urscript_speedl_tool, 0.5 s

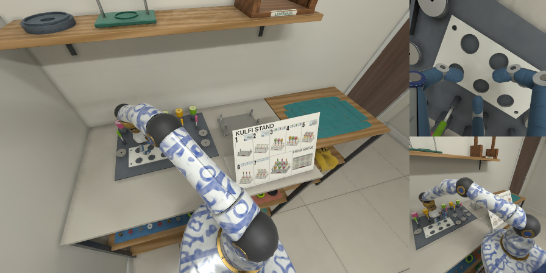R -273 699 513, 21 98 5, -94 21 -26, 47, tips 0 -31 133, 28 16 132, -28 16 132. Base. Head -14 50. Camera 763, 0 77 64, 100 0 0

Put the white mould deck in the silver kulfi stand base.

speedl(in_tool([-0.005, 0.010, 0.013, 0.00, 0.00, 0.00]), a=5)
rq_move(170)
set_thumb([0.000, 0.000, 0.000])
set_index([0.000, 0.000, 0.000])
set_middle([0.000, 0.000, 0.000])
set_base([0.000, 0.000, 0.000])
set_head([0.00, 0.00])
